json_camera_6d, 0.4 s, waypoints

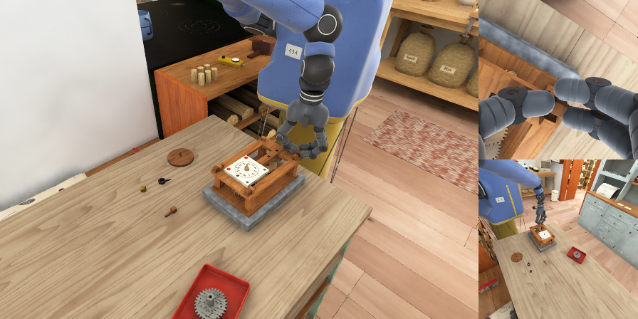R 179 -21 911, -3 75 66, 96 21 -19, 3, tips 0 -15 159, 15 6 158, -15 15 161. Base. Camera 687, 4 -76 -65
{"arm": {"position": [0.179, -0.021, 0.911], "rotation": [0.286, -0.622, 0.729, 0.958, 0.213, -0.194], "gripper": 0.003, "thumb": [0.000, -0.015, 0.159], "index": [0.015, 0.006, 0.158], "middle": [-0.015, 0.015, 0.161]}, "base": [0.000, 0.000, 0.000]}

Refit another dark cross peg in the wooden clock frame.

{"arm": {"position": [0.172, -0.017, 0.906], "rotation": [0.286, -0.620, 0.730, 0.958, 0.213, -0.194], "gripper": 0.000, "thumb": [0.000, -0.009, 0.155], "index": [0.015, 0.006, 0.157], "middle": [-0.015, 0.006, 0.156]}, "base": [0.000, 0.000, 0.000]}
